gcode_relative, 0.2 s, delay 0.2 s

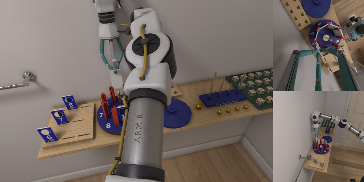R 725 -312 211, -7 2 -100, -46 89 5, 0, tips 0 -4 198, 8 5 199, -4 2 199. Base. Camera 101 -262 592, 75 -17 -64, -27 -96 -7

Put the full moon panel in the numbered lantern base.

G91 G1 X0.3 Y0.4 Z-25.3 A0.0 B0.0 C0.0 S25.2
